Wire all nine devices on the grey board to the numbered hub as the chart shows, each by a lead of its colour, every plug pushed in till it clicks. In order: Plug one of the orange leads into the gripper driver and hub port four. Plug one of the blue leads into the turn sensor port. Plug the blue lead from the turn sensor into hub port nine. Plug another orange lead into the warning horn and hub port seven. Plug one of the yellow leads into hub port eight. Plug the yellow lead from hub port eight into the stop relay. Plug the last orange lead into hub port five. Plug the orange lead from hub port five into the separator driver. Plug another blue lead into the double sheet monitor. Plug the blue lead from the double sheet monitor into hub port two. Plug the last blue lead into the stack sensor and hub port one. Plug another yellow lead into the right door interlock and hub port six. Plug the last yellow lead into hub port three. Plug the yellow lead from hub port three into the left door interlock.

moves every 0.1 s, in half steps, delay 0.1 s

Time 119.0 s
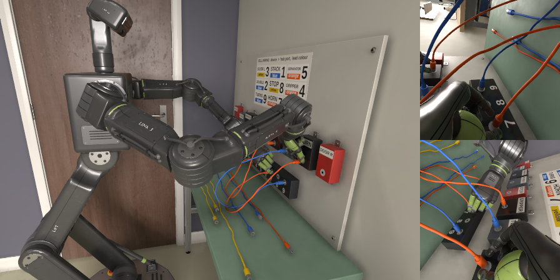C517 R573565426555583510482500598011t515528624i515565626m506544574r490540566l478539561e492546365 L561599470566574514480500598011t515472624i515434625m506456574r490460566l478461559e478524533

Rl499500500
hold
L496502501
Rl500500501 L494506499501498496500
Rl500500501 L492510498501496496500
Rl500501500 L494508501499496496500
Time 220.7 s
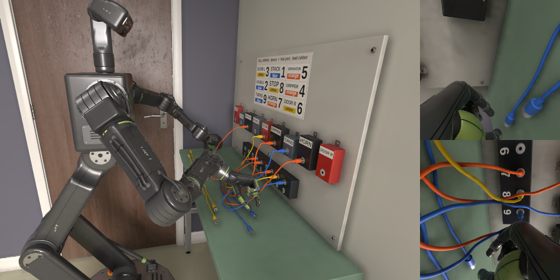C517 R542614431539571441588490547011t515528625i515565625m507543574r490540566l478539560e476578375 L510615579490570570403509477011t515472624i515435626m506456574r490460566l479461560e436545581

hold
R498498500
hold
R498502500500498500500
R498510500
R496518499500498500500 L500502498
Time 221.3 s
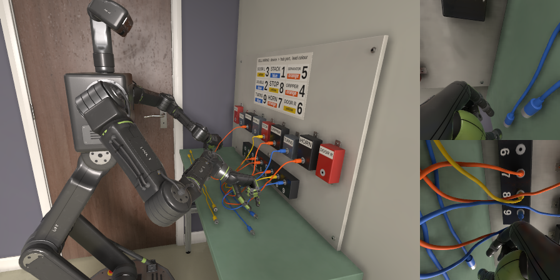C517 R542614431540571442587490548011t515528625i515565625m507543574r490540566l478539560e476578374 L510615579490571570403509478011t515472624i515435626m506456574r490460566l479461560e436546581

R496522501500496500500 L500512498
R498524502 L500522498500502500500
R498522500 L500528498e510512490
R498518500i500499501 L498526498e512508490
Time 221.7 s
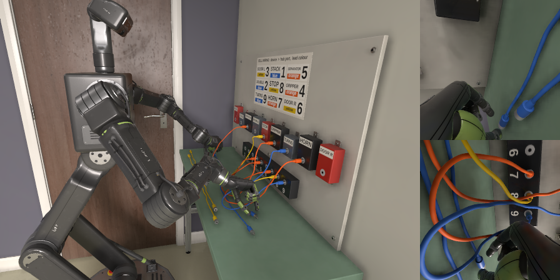C517 R542619431541571442587490549011t515528625i515565625m507543574r490540566l478539560e475580374 L510619579491571570403509478011t515472624i515435626m506456574r490460566l479461560e437547580

R498512500 L498518498
R498508498 L498510498
hold
R498504498t503500500
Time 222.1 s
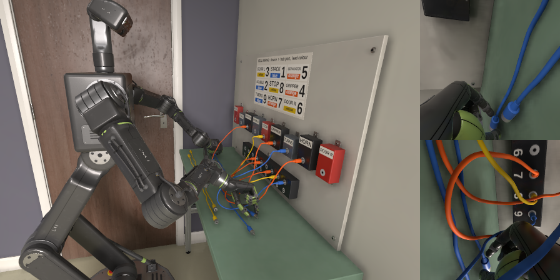C517 R542621431541571442587490549010t513529624i515565626m507543574r490540566l478539560e474580375 L510623578491571570403509478011t514471624i515435626m506456574r490460566l479461560e438548579

Rt503499500i500500499
Rt504499500 Lt502500501
Lt503500501
R498502498t505499501i500501500
Ri500502500
Rt503504500i500496500 Lt502494500i500506500
Rt502505500
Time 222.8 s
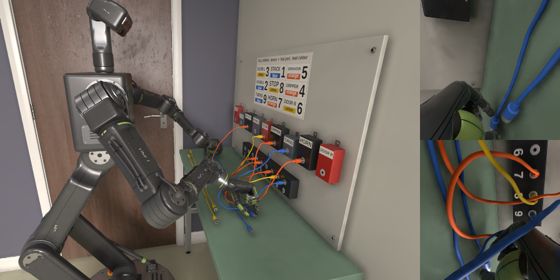C517 R542621431541571442587490549010t513529624i515565625m507543574r490540566l478539560e474580375 L510623578491571570403509478011t513471625i515435626m506456574r490460566l479461560e438548578

Lt502493500i501506500
Rt503505500i501495500 Lt502494500i501506500
Rt503505500i501495500 Lt502493500
Rt503505500i501495500 Lt503494498i501505498
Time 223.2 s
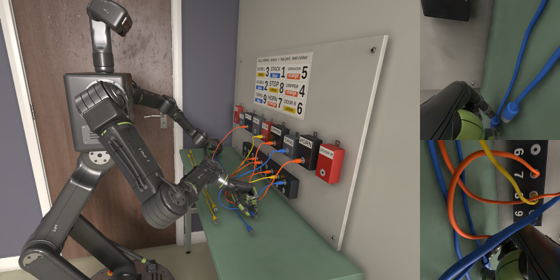C517 R542621431541571442587490549004t512532624i516560625m507543574r490540566l478539560e474580375 L510623578491571570403509478003t513467625i516441626m506456574r490460566l479461560e438548578

Rt503504499i500496499 Lt503490496i501510496m500500497r500499498l500500498
Rt503510497i501491497m500500498r500500499l501500499 Lt503486494i502514494r500500497l501500497
Rt504515496i502486495m500500497r500500497l501500497 Lt503486495m500500497r500500497
Rt504516496i502486495m500500497 Lm500500497r500500497l501499497
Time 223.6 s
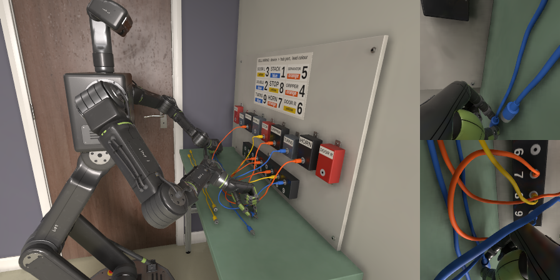C517 R542621431541571442587490549002t512533624i516558626m507543574r490540566l479539559e474580375 L510623578491571570403509478001t513466624i516442625m506456572r490460564l479461558e438549578

Rm500500497r500500497l501500497 Lt503490497i502509497m500500497r500500497
Rm500500497r500500497l501501497 Lt503494499i501506499m500500497r500500497l500500498
Rm500500497 Lm500500497r500499497l500500498
Rt504515495m500500497r500500497l500500498 Lt503493499i501508498m500500497
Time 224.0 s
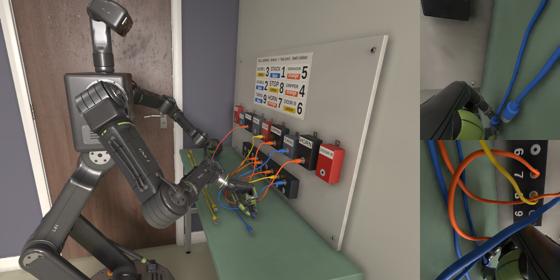C517 R542622431541571442587490549001t512534625i516557626m507544570r490540562l479539556e474580375 L510623578491571570403509478002t513465624i516441626m506456569r490460560l479460555e438548578

Rm500500497r500501497l500500498 Lt503492498i501509497m500500497
R498500498 Lt503489497i502511496m500500497r500499498l500499499
R498496498m500500497r500501498l500501498 L498494500t503488496i502512495l500499498
R498490500 L498490500t503487496i502513495m500499498
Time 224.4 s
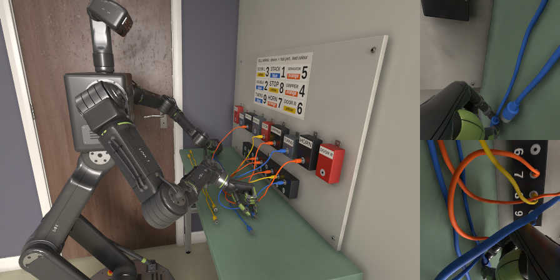C517 R542621431541571442587490549001t512534624i516557626m507544566r490541558l479540553e474580375 L510623578491571570403509478002t513465625i516442626m506456565r490458558l479460553e438548578

R498484502t503513496i502488496m500501498r500501498l500501499 L500482498t503488496i502512496r499499499l500499499
R490478500t503509498i502491498m500501498l500501499 L490472492t502492498i501508498l500499499
R478472497t503508498i501493498m500501500r499501500l500501500 L473462484t502494498i501506498m500501501l501500500
R462466496m500500501r499501501l500500501 L450454477i500507498r500500501l501500501
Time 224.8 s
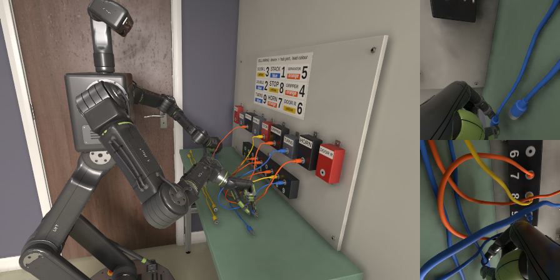C517 R540618431541571442586490549002t513534625i516558626m507545563r490542556l478541551e474580375 L509619577491571570403509478002t514465624i516441626m506455563r490458556l478458551e437547580

R450458495i501492497m500499502r500500502e497492485 L428448472t502493498i501508497m500501502
R440456493t502509497i502491497e497494485 L413448467502500500500t502491498i501509497m500500501
R432458491t502511497i502490497e491498486 L406452463t501490497i501510496m500500499
R426462490t501512497i501489497m500501499r500501499e486504489 L410456462502506500500t501488497i501511497r500499499l500500499
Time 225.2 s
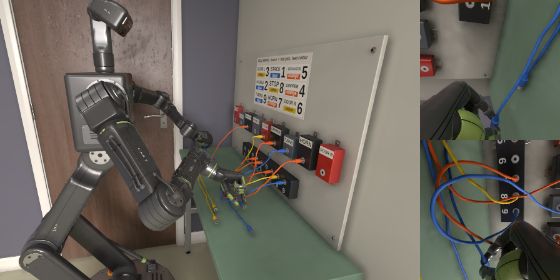C517 R529610430541571442586490549002t514534625i517558626m507544565r490542558l478541552e473579371 L493609571492570570403509479002t514466625i516442626m506456565r490458558l479458552e429543585

R424462492t501513497i501487496l500501499e487504493 L422454462502514500500t502487496i502512496m500499498
R427464498498498502500t502514496i502486495m500501498r499501498 L452460469502524502500t502486495i502513495
R434460510498494502500t502516495i503484494 L491468477501532504500t502486496i502514495r500500499
R457458527498488500500 L521474486501536504500
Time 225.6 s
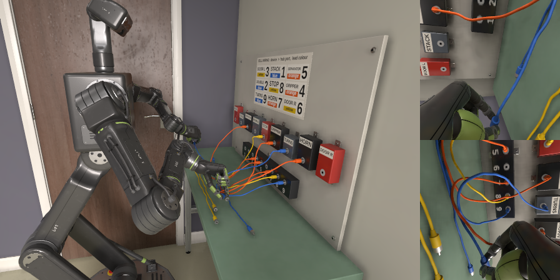C517 R514602430542571443586491551002t514534625i516557626m507545563r490543557l478542551e470580369 L481600564501570571401509492002t514465624i516442625m507455563r490457557l478458551e419539588

R485458548498480502500 L535476491502538502500t501490497i501510497
R508460559498476502500t502514495i502487495 L535474491502538502500t501489496i502511496
R514460558498474502500t501510497i501491497 L533470491502538502500t501488496i502513495
R514458556498472502500t501508498i500492498m500500501r500500501 L529466490500538502500t502487496i502514495
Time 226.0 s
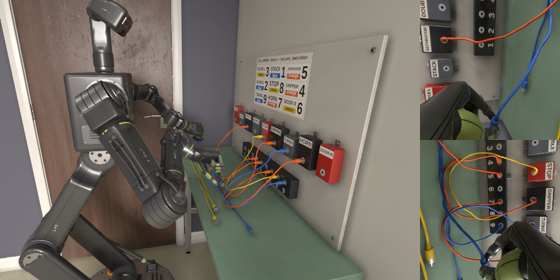C517 R512594440550570448577492563002t514534625i516557626m507545563r489543556l478542551e474581375 L488595562519569570402506520002t513465624i516442626m507455563r490457556l478458551e412535590

R513454554500470500500m500499502l501499501e536478524 L525464489500538500500t502486496
R511454552500470500500r500499502 L519460486500538500500
R510452547500472500500i501492497l501499501 L516458483502538502500
R507454544500472502500t502510497i502491497m500500501 L512456482502538502500
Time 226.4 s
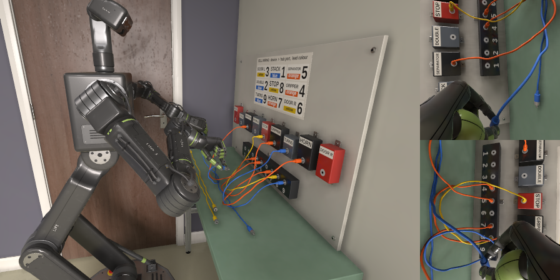C517 R515584453559569459562494579002t514533625i516557626m507544565r490542558l478541552e482577382 L494587560537569562412505547002t513465624i516442626m507455563r490457556l478458551e404530592

R503456542498472502500i501492497 L509456479502538502500
R502460539498472500500 L506456473500538502500
R498464536500472500500 L503458468500538502500
R500468539500470502500t501509498 L503462466502538502500
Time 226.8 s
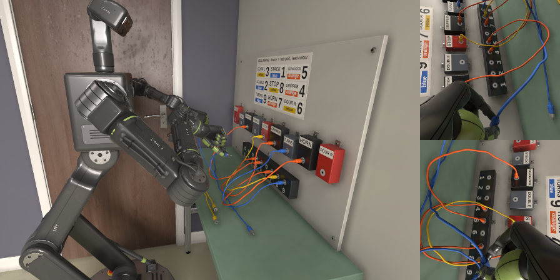C517 R516576463566569471544495590002t515534625i516558626m507544566r490542558l478541553e487573387 L497578555552569550428503570002t513465624i516442626m507455563r490457556l478458551e397526592

R503472542500470502500 L508468465502538502500
R510474547500472500500 L514474464502538502500
R515476552498472500500t501511497i502490497 L518478465502540502500
R517476553498472502500t501512496i502489496m500500499r500501499l500501499e513488513 L522482466502540502500e528486502
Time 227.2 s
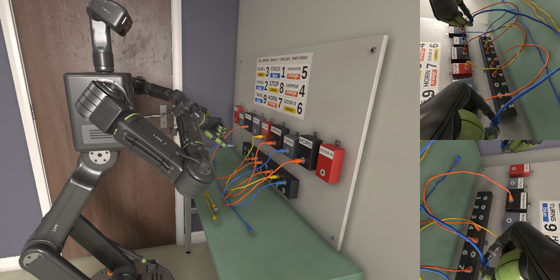C517 R518570474570570485524497597002t514534625i516557626m507544566r490542558l478541553e491568390 L500572547563570535450501587002t513465624i516442626m507455563r490457556l478458551e396525592

R517476553500472502500t501514496i502487496m500500498r500501498e522474519 L524482464502538502500e536482502
R519478555500472502500t502515495i502486495 L533478452502532502500
R519478555498470500500t502516495i502485495m500501498l500500499 L546472432500522500500t502488497i502512496
R521476554500470500500 L560476423500512500500t501493498i501508498
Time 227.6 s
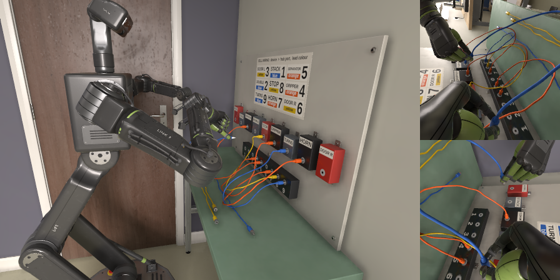C517 R522565487571570499503499600002t514534625i516557626m507545564r490543557l478542552e496563395 L507568538568571519474500596002t513465624i516442626m507455563r490457556l478458551e404522592

R523482552500472502500 L569496429t501494498i501507498m500501501r500500501
R529490553500474502500 L570526452m500501502l500500501
R539498556500476500500 L565562482t501492498i501508497
R547508557500482500500 L560584505t502490498i502509497e560526480
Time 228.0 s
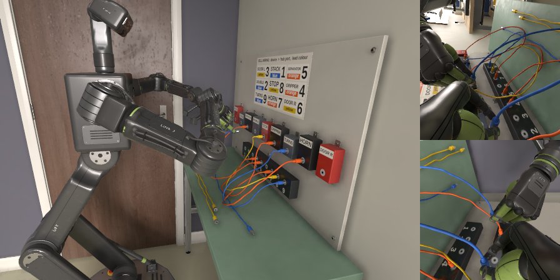C517 R528563499569571512483500599002t514534625i516557626m507545563r490543556l478542551e499558401 L522570525569571516477500597002t513466624i516442626m507456564r490457557l478458552e425519588

R551512556500490500500 L558590515t502489497i502510497m500500499l501500500
R550516552 L556590514t502487496i502511496r500500499l501500499
R544516542 L552588514t502486495i502513495m500499498
R534510532 L543572511i502514495l500500499
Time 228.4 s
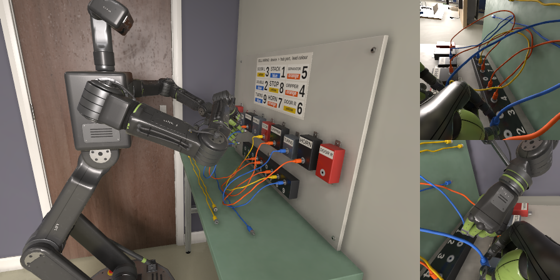C517 R539566512568571516476500597002t514534625i516557626m507545563r490543556l478542551e500554410 L535590528568571516477500597001t513465625i516442626m507456564r490457557l479458552e438525583

R524508522 L531552509t503485495e531530480
R513504513t502514496i502487495r500501499 L518530504e515530489
Rt502510497i502491497 Lt503487497i501512496
Rt501508498i501492498m500499501r500500501l501500501 Lt503491498i501508498
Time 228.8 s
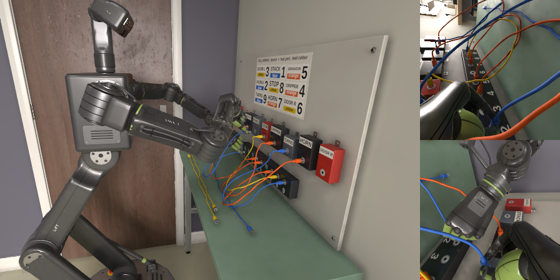C517 R544567516568571516477500597002t514534625i516557626m507545563r490543556l478542551e501554416 L541600529569571516477500597002t513465624i517442626m507455563r490457556l478458551e444531579

Rm500499502 L497498497t502493498i500507498m500501501l500500501
Ri501492497r500499502l501499502 Li501507498m500501502r500500501
Rt502509498 Lm500501503r500501502l501501502
hold
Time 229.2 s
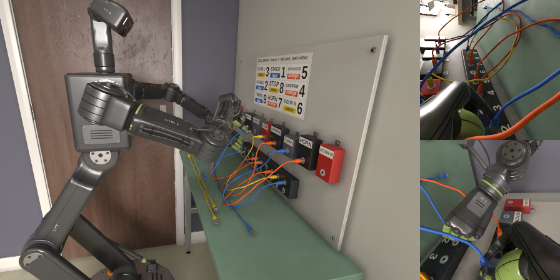C517 R544567516568571516477500597002t514533625i516557626m507544565r490542558l479541552e501554416 L541600530569571516477500597002t514466625i516442626m507456564r490457557l478459552e444531579

hold
R499498496 L495498493
hold
hold
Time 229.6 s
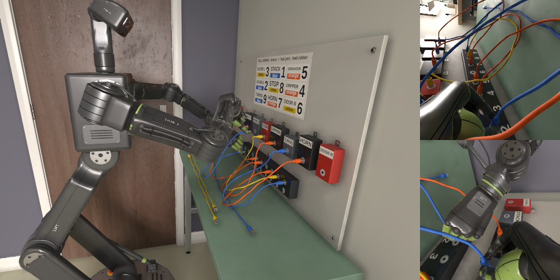C517 R544567516568571516477500597002t514533625i516557626m507545565r490542558l479541553e501554416 L541600529569571516477500597002t514466624i516442626m507456566r490458558l479460553e444531579

hold
R508494502499498506500
R516492503497498514500 L499496496
R516492503497498512500 L507496497499500504500
